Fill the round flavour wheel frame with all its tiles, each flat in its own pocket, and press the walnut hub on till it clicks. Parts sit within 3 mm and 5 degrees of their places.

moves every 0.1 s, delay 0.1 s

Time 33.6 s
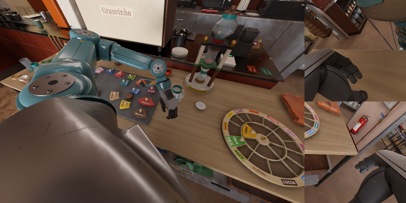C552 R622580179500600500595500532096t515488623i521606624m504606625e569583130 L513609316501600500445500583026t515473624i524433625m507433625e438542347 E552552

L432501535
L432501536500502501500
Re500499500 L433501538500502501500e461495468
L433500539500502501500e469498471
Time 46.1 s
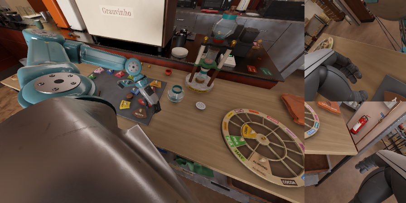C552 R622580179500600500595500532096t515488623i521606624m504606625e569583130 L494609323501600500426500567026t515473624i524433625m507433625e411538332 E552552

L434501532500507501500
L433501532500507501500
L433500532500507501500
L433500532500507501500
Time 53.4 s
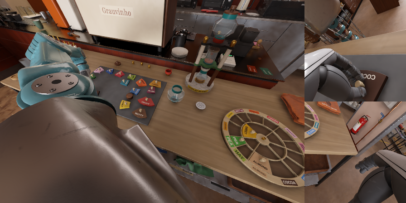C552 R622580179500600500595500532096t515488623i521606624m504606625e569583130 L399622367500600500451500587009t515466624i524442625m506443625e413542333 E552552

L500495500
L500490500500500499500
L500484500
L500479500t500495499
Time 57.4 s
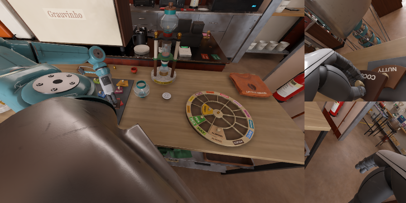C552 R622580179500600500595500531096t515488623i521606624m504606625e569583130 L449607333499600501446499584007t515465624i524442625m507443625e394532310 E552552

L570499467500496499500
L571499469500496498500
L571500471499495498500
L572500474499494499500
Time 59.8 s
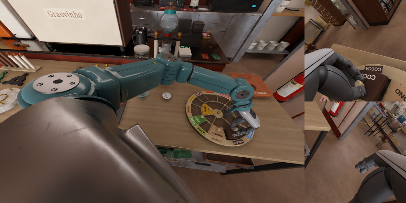C552 R622580179500600500595500532096t515488623i521606624m504606625e569583130 L599616297500600500415500552007t515465624i524442625m507443625e511556329 E552552

hold
L500500500
L500502500500498500500
L500504500500497500500
L500506501
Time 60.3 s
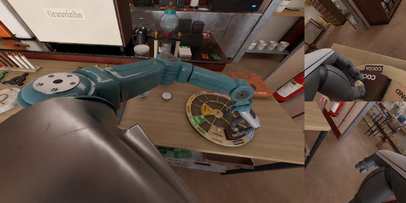C552 R622580179500600500595500532096t515488623i521606624m504606625e569583130 L599616297500600500414500551007t515465624i524442625m507443625e511556329 E552552

L500507500
L500507500
L500506500
L500506500
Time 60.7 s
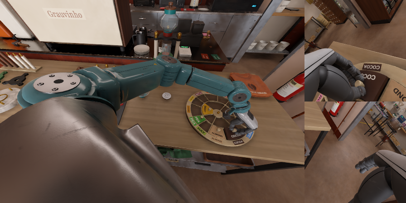C552 R622580179500600500595500532096t515488623i521606624m504606625e569583130 L599619297500600500413500550007t515465624i524442625m507443625e511557329 E552552

L500506500
L500504500
L500502500
L500501500
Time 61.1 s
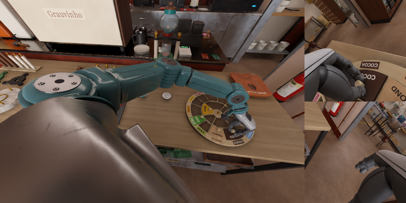C552 R622580179500600500595500532096t515488623i521606624m504606625e569583130 L599621297500600500413500550007t515465624i524442625m507443625e511558328 E552552

hold
hold
Lt500496499i500503499m500501500
Lt500498500i500501500
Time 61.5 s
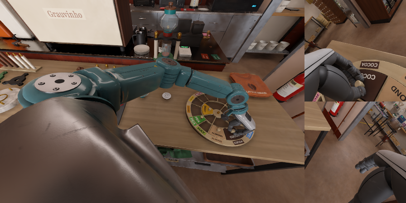C552 R622580179500600500595500532096t515488623i521606624m504606625e569583130 L599621297500600500413500550007t515465624i524442625m507443625e511558328 E552552

Lt500501500i500499500m500499500
Lt500501500
Lt500502500i500498500m500498500
Lt500502500i500497500m500497500
Lt500506500i500493500m500492500
Li500493500m500492500
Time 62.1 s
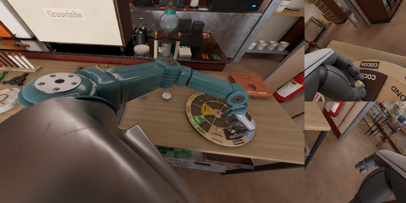C552 R622580179500600500595500532096t515488623i521606624m504606625e569583130 L599621297500600500413500550012t515467624i524440626m507441625e511558328 E552552

hold
Lt501502500
hold
hold
Lt500501500
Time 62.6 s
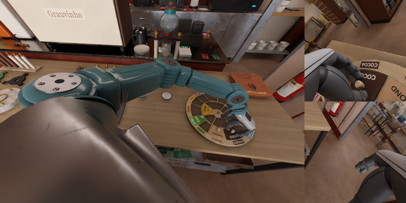C552 R622580179500600500595500532096t515488623i521606624m504606625e569583130 L599621297500600500413500550025t515473624i524433626m507433625e511558328 E552552

L500499500
L500498500
L500493500
L500488500e501489503
L498477501e498483507
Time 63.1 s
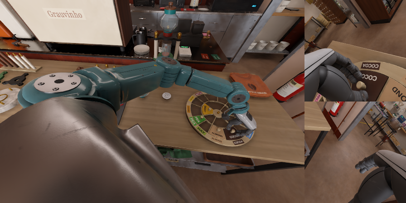C552 R622580179500600500595500532096t515488623i521606624m504606625e569583130 L599619297501600500413501550026t515473624i524433626m507433625e511558328 E552552

L493467503
L482459507500499500500
L469455512
L454454518500498501500
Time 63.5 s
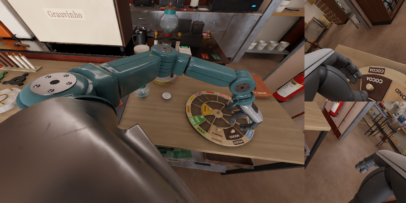C552 R622580179500600500595500532096t515488623i521606624m504606625e569583130 L594605299501600500413501549026t515473624i524433626m507433625e508550334 E552552

L442456522500497501500e445473533
L434461525500496501500e437476529
L431469526499495501500e429483523
L430480527499495501500e426491515
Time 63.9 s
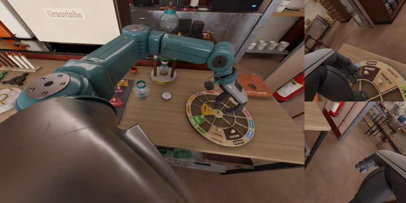C552 R622580179500600500595500532096t515488623i521606624m504606625e569583130 L569587309501600501411500545026t515474624i524433626m507433625e485539347 E552552

L430490527500494501500e424496507
L430497527500493501500
L430500527499493501500
L430501528499492501500
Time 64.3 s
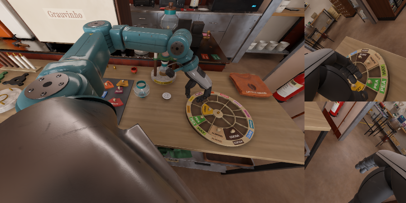C552 R622580179500600500595500532096t515488623i521606624m504606625e569583130 L540583320501600501407501536026t515474624i524433626m507433625e453537350 E552552

L430501528500491501500
L429501527500491501500
L429501527500490501500
L430500528500489501500e441502448
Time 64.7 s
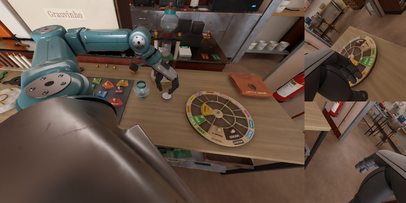C552 R622580179500600500595500532096t515488623i521606624m504606625e569583130 L510583332501600500403501524026t515474624i524433626m507433625e419537338 E552552

L430500528500488501500e449506444
L430500528499488501500e459506445
L430501527499487501500e468505447
L429501528500486501500e476505451
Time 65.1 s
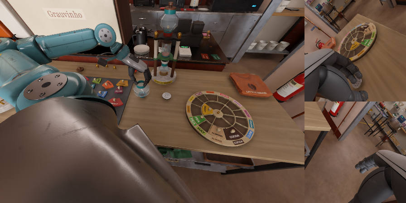C552 R622580179500600500595500532096t515488623i521606624m504606625e569583130 L481583343501600500400501506026t515474624i524433626m507433625e397539315 E552552

L429501528500486501500e483505458
L430500528500486501500e487503464
L430500527500485501500e492502473
L429501528500483501500e495502480
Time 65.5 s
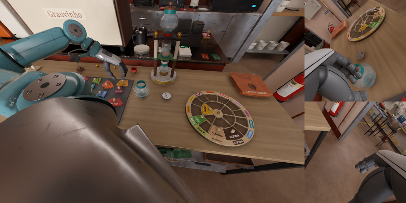C552 R622580179500600500595500532096t515488623i521606624m504606625e569583130 L451583354501600500401501485026t515474624i524433626m507433625e388541296 E552552

L430503528500483501500
L430510528500482501500
L430519528500482501500
L430529528500481501500
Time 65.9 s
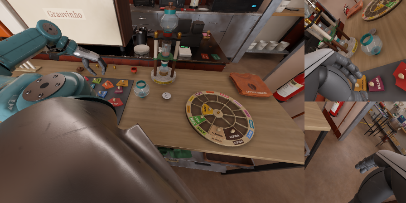C552 R622580179500600500595500532096t515488623i521606624m504606625e569583130 L422586366501600500408501461026t515474624i524433626m507433625e387542290 E552552

L431537527500481501500
L437541525501482501500
L446543521501484502500
L462541516500488502500
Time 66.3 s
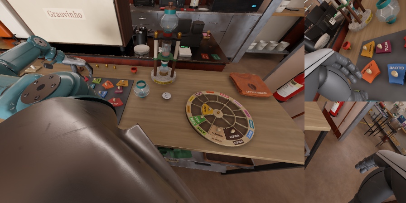C552 R622580179500600500595500532096t515488623i521606624m504606625e569583130 L395601376502600500421501438026t515474624i524433626m507433625e388547294 E552552

L476536511500492502500
L488527506
L495518502
L499509501
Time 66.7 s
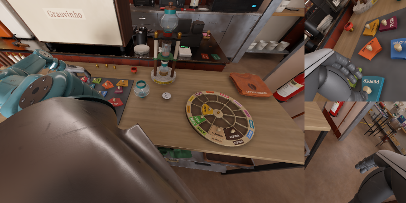C552 R622580179500600500595500532096t515488623i521606624m504606625e569583130 L386615380500600500427500431026t515474624i524433626m507433625e392554301 E552552

hold
hold
hold
L500506500t500495500i500506500m500505500
L500512501t500490500m500510500
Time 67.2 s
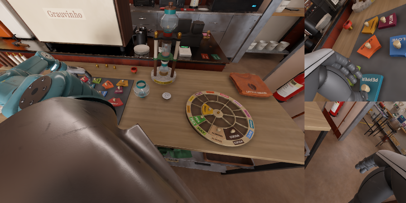C552 R622580179500600500595500532096t515488623i521606624m504606625e569583130 L386616380500600500427500431026t515474624i524433626m507433625e392555302 E552552

L500514501i500506500m500505500
L500513501t500496500i500506500m500505500
L500508500t500501500i500501500m500501500
Lt500497499i499503499m500503499
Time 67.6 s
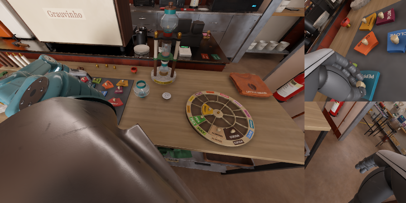C552 R622580179500600500595500532096t515488623i521606624m504606625e569583130 L386621380500600500427500431010t515465624i524440626m507440625e394558303 E552552

Lt501492497i499503498m500503498
Lt501493498m500504499
Lt500494498i499503499
Lm499504499
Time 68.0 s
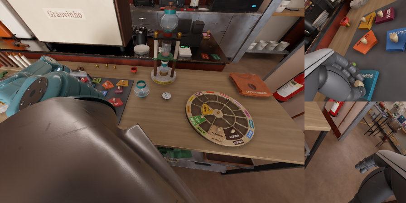C552 R622580179500600500595500532096t515488623i521606624m504606625e569583130 L386622380500600500427500431008t516464624i524441625m507442625e394558304 E552552

hold
hold
hold
L499500500
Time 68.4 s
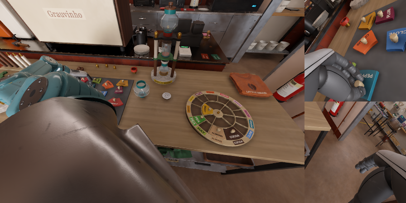C552 R622580179500600500595500532096t515488623i521606624m504606625e569583130 L386622380500600500427500431008t515464624i523441625m506443625e394558303 E552552

hold
hold
hold
L500494500
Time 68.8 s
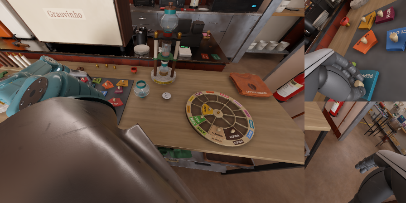C552 R622580179500600500595500532096t515488623i521606624m504606625e569583130 L385622380500600500428500431008t515464624i523441625m506443625e394558304 E552552

L501486500
L505475499
L512466498
L527458497500501499500
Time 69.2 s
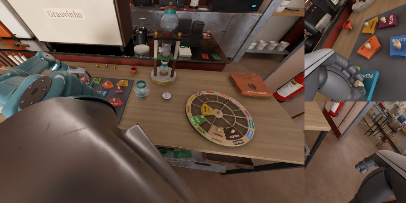C552 R622580179500600500595500532096t515488623i521606624m504606625e569583130 L387614380500600500428500431008t515464624i523441625m506443625e392555302 E552552

L542454495500502499500
L558453492500503500500
L569455490500504500500
L575460488500504499500
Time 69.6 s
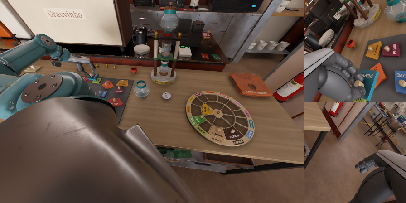C552 R622580179500600500595500531096t515488623i521606624m504606625e569583130 L407595378499600500425500433008t515464624i523441625m506443625e388546294 E552552

L577468487500504499500
L578479486500505499500
L578489486500505499500
L577496485500504499500
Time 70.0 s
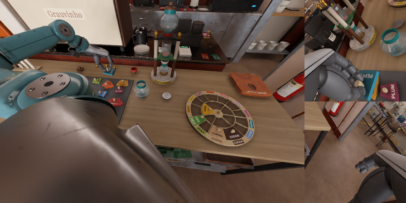C552 R622580179500600500595500531096t515488623i521606624m504606625e569583130 L439583372499600500421500438008t515464624i523441625m506443625e388537294 E552552

L577499484500504499500e511492531
L576500483500504499500t499495499e516499539
L576500483499504499500
L575500482500504499500
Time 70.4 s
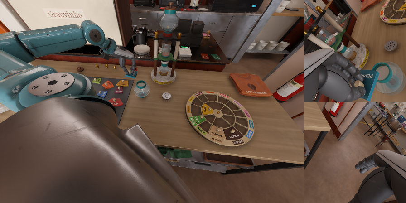C552 R622580179500600500595500532096t515488623i521606624m504606625e569583130 L472583365499600501418499443008t515464624i523441625m506443625e393534307 E552552

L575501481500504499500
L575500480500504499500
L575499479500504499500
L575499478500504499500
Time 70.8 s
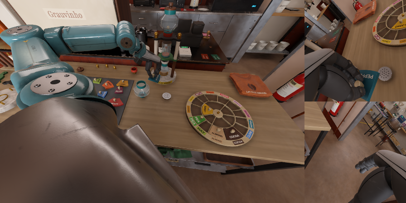C552 R622580179500600500595500531096t515488623i521606624m504606625e569583130 L504583357499600500414500448008t514465624i523441625m506443625e408535329 E552552

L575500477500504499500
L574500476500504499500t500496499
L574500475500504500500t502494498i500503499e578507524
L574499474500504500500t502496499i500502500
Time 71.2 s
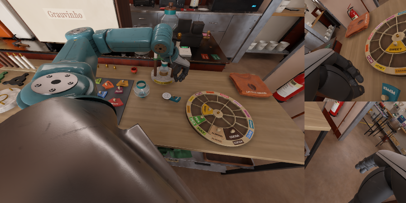C552 R622580179500600500595500531096t515488623i521606624m504606625e569583130 L535583347500600500412500453002t514461623i523444624m506445624e438541347 E552552

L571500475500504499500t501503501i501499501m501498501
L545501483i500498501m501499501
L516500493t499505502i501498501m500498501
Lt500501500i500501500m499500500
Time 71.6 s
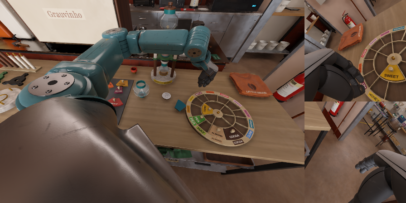C552 R621580179500600500595500531096t515488623i521606624m504606625e569583130 L559583339500600500410500457004t516462624i523443625m507444625e466542351 E552552

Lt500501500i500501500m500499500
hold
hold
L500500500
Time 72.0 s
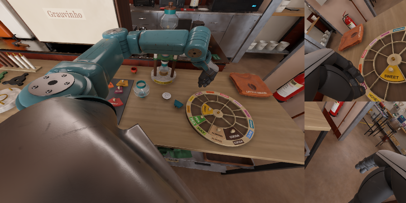C552 R622580179500600500595500532096t515488623i521606624m504606625e569583130 L559583339500600500410500457005t515463624i524444625m506443625e467542351 E552552

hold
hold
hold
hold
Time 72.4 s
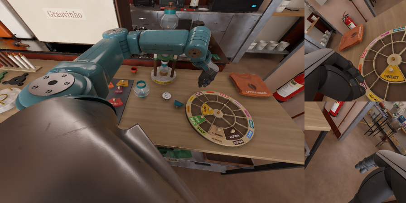C552 R622580179500600500595500532096t515488623i521606624m504606625e569583130 L559583339500600500410500457005t515464624i524444625m506443625e467542351 E552552

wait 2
Lt500500501
Lt500502501i501496501m500501499
Lt500513503i500482504m499509490
Lt499531502i497468503m499517472
